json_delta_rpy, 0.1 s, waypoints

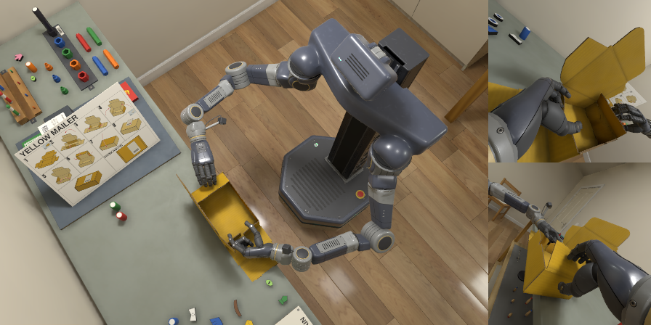R 564 -138 974, 29 55 -79, 24 76 61, 57, tips 15 14 125, 20 83 125, 4 88 125, -12 89 122, -28 91 108. L 599 80 952, -1 -99 -11, -100 0 4, 38, tips 16 -10 125, 17 -83 126, 6 -44 73, -10 -41 65, -21 -40 59. Base. Camera 680 345 2372, -16 -30 -94, -80 59 -5

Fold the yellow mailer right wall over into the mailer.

{"right": {"position": {"x": 2.5, "y": 12.5, "z": -9.7}, "rotation": {"roll": -2.9, "pitch": 1.3, "yaw": 2.9}, "grip": 0.71, "thumb": {"thumb_x": -0.5, "thumb_y": -10.4, "thumb_z": -0.7}, "index": {"index_x": 0.9, "index_y": 8.9, "index_z": -1.7}, "middle": {"middle_x": 0.0, "middle_y": 2.3, "middle_z": 0.0}, "ring": {"ring_x": 0.0, "ring_y": 2.2, "ring_z": 0.0}, "little": {"little_x": 0.1, "little_y": 1.3, "little_z": -0.1}}, "left": {"position": {"x": 1.0, "y": -0.2, "z": -4.1}, "rotation": {"roll": 0.1, "pitch": 1.4, "yaw": -0.3}, "thumb": {"thumb_x": -0.3, "thumb_y": 0.1, "thumb_z": -0.1}, "index": {"index_x": -1.8, "index_y": -0.9, "index_z": -0.2}, "middle": {"middle_x": 0.0, "middle_y": 0.0, "middle_z": 0.1}, "ring": {"ring_x": -0.1, "ring_y": 0.0, "ring_z": -0.1}, "little": {"little_x": 0.3, "little_y": 0.0, "little_z": 0.2}}, "base": {"forward": 0.6, "left": 0.1, "turn_left": 0.0}}
